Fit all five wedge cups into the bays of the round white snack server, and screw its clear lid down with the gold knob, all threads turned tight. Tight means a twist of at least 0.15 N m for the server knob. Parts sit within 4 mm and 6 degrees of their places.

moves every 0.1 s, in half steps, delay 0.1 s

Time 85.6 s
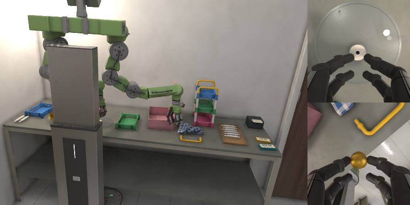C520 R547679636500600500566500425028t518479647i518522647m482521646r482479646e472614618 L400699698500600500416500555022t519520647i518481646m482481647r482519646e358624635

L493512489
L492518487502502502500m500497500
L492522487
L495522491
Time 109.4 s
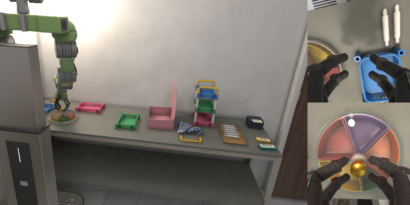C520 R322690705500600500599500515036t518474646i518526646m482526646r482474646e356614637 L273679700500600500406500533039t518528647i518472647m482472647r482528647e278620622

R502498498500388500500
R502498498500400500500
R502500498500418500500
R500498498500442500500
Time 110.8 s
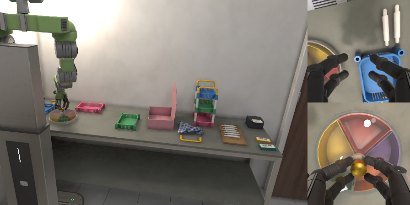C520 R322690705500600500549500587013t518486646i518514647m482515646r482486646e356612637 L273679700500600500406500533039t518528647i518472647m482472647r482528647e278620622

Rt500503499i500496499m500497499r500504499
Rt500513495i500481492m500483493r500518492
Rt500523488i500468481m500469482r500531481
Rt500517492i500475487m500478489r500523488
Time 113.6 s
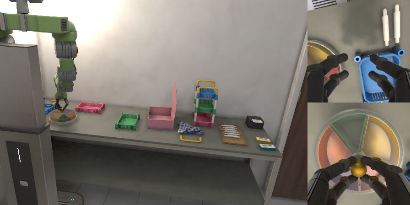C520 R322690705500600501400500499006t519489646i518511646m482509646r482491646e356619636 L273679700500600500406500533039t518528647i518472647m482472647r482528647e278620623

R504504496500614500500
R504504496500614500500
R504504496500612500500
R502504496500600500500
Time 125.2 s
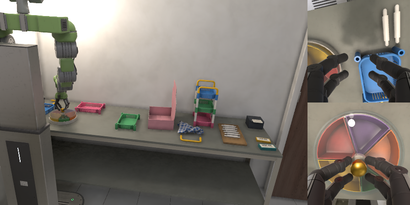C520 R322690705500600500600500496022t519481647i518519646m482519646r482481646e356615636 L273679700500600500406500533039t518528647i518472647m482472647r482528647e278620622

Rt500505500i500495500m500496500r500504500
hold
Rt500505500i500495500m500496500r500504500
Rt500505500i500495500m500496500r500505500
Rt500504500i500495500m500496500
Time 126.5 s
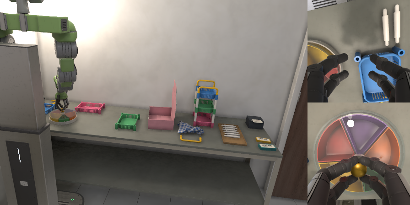C520 R322691705500600500598500478000t519493645i518509645m482509645r482491645e356616636 L273679700500600500406500533039t518528647i518472647m482472647r482528647e278620622

R502500498500582500500t499509496
R502502500500596500500t499510496i500485493m500487494r500515494
R502502500500608500500t499510495i500483492m500486493r500516493
R502502498500612500500t499510495m500485493
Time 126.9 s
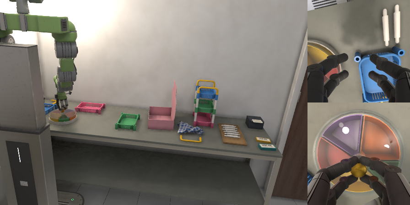C520 R322691705500600500561500421000t519493645i518509645m482509645r482491645e356617637 L273679700500600500406500533039t518528647i518472647m482472647r482528647e278620623

R502502498500614500500t499509496i500485493m500487494r500515493
R502502498500614500500i500486494m500488495r500513494
R502502498500616500500t499508496m500489495
R502502498500614500500t499508497i500487495r500512495
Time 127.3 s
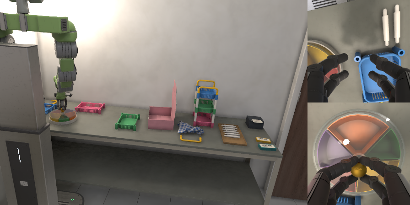C520 R322691705500600500480500402000t519493645i518509645m482509645r482491645e356618636 L273679700500600500406500533039t518528647i518472647m482472647r482528647e278620623

R502502498500614500500t499507497i500488495m500490496r500511495
R502502498500610500500
R504504498500602500500t499507497i500489495m500491496r500510496
R504504498500590500500t499506497
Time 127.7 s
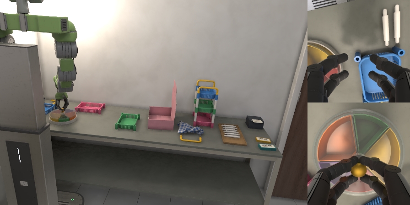C520 R322691705500600500414500448000t519493646i518509646m482509645r482491645e356618637 L273679700500600500406500533039t518528647i518472647m482472647r482528647e278620623

R502504498500580500500i500490496m500492497r500509497
R502504498500572500500t499506498
R504504498500566500500r500509496
R504504498500560500500
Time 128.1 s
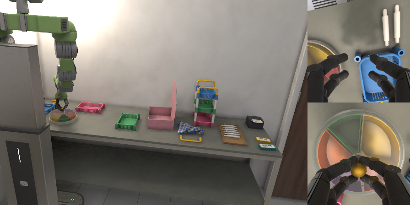C520 R322691705500600500400500501001t519491646i518508645m482510645r482492645e356619637 L274679700500600500406500533039t518528647i518472647m482472647r482528647e278620623

R502504498500556500500
R502504498500550500500t499506497i500492497m500492497r500506497
R504504498502542500500t499506498i500494498m500493498r500505498
R504504498502534500500t499505498i500495498m500494498r500504499
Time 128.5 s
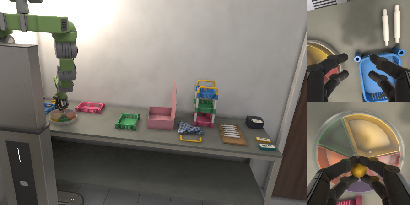C520 R322691705500600500407500537000t519491646i518507645m482510645r482492645e356619636 L273679700500600500406500533039t518528647i518472647m482472647r482528647e278620623

R502506496500526500500
R502506496500518500500i500496499m500495498r500503499
Rt499504498i500497499
Rm500496498r500502499
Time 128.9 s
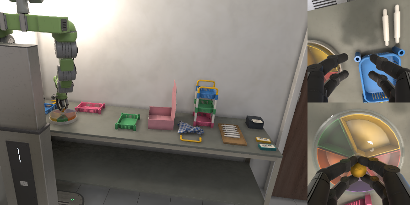C520 R322691705500600501413500549000t519491646i518507645m482510646r482492645e356619636 L274679700500600500406500533039t518528647i518472647m482472647r482528647e278620623

Ri500498499
Rt499505498i500496498m500494498r500504498
Rt499503499i500498499m500496499r500502499
R504506496t499494500i500507501m500505500r500493501
R504508496t499485501i500518502m500514501r500483502
Rt500482501i500521502m500517501r500480502
R502508496t500486500i500523503r500477503
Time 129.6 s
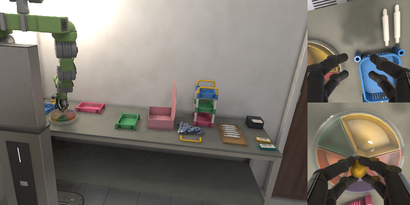C520 R322692705500600501413500549017t518480647i518514645m482519646r482486645e356620636 L273679700500600500406500533039t518528647i518472647m482472647r482528647e278620623

Rt500494500i500512501r500489501
Rt500499500i500503500r500497500
R502496498
R502488498
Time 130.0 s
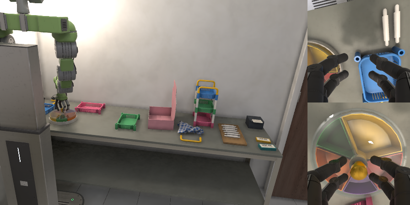C520 R322693705500600500413500549042t518471647i518529647m482528646r482471647e356620636 L273679700500600500406500533039t518528647i518472647m482472647r482528647e278620622

R502474498r500501500
R502456498
R502438498
R502430498
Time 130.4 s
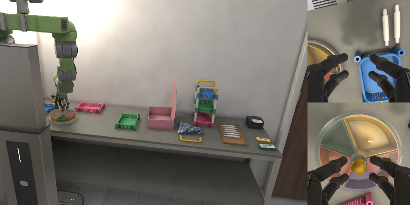C520 R322686705500600501413500549041t518472647i518529646m482528646r482472647e357619635 L273679700500600500406500533039t518528647i518472647m482472647r482528647e278620622

R502426498
R500432498
R500446498498500500500
R502464498
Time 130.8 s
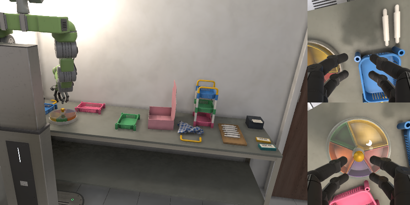C520 R322671705500600501413500549041t518472647i518529646m482528646r482472647e356617636 L273679700500600500406500533039t518528647i518472647m482472647r482528647e278620623

R502476500
R502486498
hold
hold
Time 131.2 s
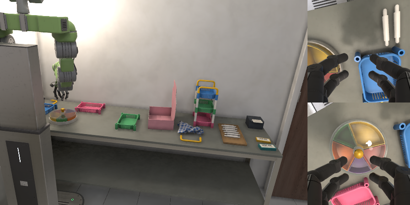C520 R322666705500600500413500549041t518472647i518529646m482528646r482472647e356616637 L273679700500600500406500533039t518528647i518472647m482472647r482528647e278620623

hold
hold
hold
hold
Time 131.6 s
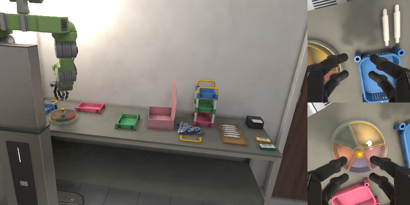C520 R322666705500600500413500549041t518472647i518529646m482528646r482472647e356616637 L273679700500600500406500533039t518528647i518472647m482472647r482528647e278620622

hold
hold
hold
hold
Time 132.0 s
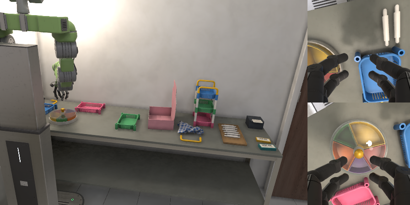C520 R322666705500600500413500549041t518472647i518529646m482528646r482472647e356616637 L273679700500600500406500533039t518528647i518472647m482472647r482528647e278620622

done
